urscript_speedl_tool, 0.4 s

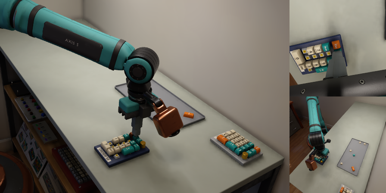R 24 607 817, 0 100 0, 83 0 56, 0. Camera 658, 4 51 86, 100 -8 0

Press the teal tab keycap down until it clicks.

speedl(in_tool([0.000, 0.000, 0.045, 0.00, 0.00, 0.00]), a=5)
rq_move(255)
